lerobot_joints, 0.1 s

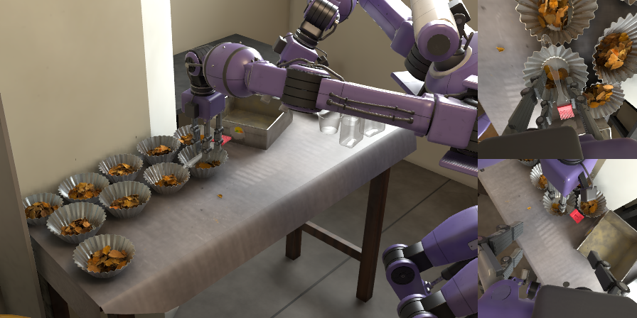R joints 143 100 -86 140 -95 75 -108, 534 -189 209, 48 7 -87, 4 -100 -6, 128. L joints 136 16 -97 40 111 -82 108, 710 -172 69, 0 0 -100, 83 -56 0, 35. Torso joints 254. Camera 641 1348 930, -1 -86 -51, -100 1 0
{"right_j1.pos": 142.5, "right_j2.pos": 99.9, "right_j3.pos": -86.4, "right_j4.pos": 139.5, "right_j5.pos": -94.5, "right_j6.pos": 75.0, "right_j7.pos": -108.0, "right_grip.pos": 100, "left_j1.pos": 136.1, "left_j2.pos": 15.5, "left_j3.pos": -97.0, "left_j4.pos": 40.2, "left_j5.pos": 110.5, "left_j6.pos": -82.1, "left_j7.pos": 107.8, "left_grip.pos": 28, "t1.pos": 253.7}

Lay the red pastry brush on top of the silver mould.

{"right_j1.pos": 142.5, "right_j2.pos": 99.9, "right_j3.pos": -86.4, "right_j4.pos": 139.6, "right_j5.pos": -94.5, "right_j6.pos": 75.0, "right_j7.pos": -108.0, "right_grip.pos": 100, "left_j1.pos": 136.2, "left_j2.pos": 15.6, "left_j3.pos": -96.9, "left_j4.pos": 40.2, "left_j5.pos": 110.5, "left_j6.pos": -82.3, "left_j7.pos": 107.8, "left_grip.pos": 28, "t1.pos": 253.7}
